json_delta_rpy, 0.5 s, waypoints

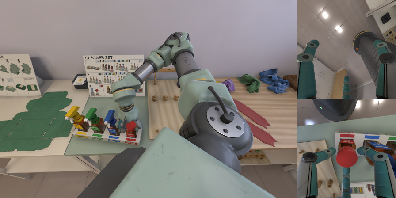R 331 -249 128, 0 0 -100, 100 6 0, 61, tips 0 -39 146, 33 19 147, -33 19 146. L 304 430 349, 0 0 -100, 50 -87 0, 142, tips 0 82 147, 71 -41 147, -71 -41 147. Base. Head -52 47. Camera 73 -62 657, 41 -53 -74, -79 -61 0

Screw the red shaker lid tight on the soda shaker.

{"right": {"position": {"x": -0.9, "y": 0.0, "z": 0.0}, "rotation": {"roll": 0.0, "pitch": 0.1, "yaw": 15.5}, "grip": 0.26, "thumb": {"thumb_x": 0.0, "thumb_y": 8.3, "thumb_z": 0.7}, "index": {"index_x": -6.4, "index_y": -4.4, "index_z": 0.0}, "middle": {"middle_x": 6.7, "middle_y": -4.0, "middle_z": 0.7}}, "left": {"position": {"x": 0.2, "y": 0.0, "z": 0.0}}, "head": {"pan": 0.1, "tilt": 0.0}}
